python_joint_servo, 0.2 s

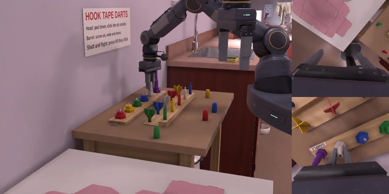R joints 4 55 -58 74 36 57 172, 481 -506 903, 0 0 -100, 76 65 0, 21. L joints -14 12 -13 93 -18 76 5, 431 270 1140, 0 0 -100, 0 -100 0, 110. Torso joints 570. Camera 781 1034 1266, -17 -95 -26, -98 18 0
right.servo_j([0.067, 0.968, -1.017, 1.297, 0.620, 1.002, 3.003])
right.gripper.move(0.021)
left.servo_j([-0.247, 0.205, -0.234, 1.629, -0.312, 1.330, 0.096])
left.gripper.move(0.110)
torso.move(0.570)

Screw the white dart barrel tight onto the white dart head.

right.servo_j([0.067, 0.972, -1.019, 1.296, 0.624, 1.002, 3.015])
right.gripper.move(0.000)
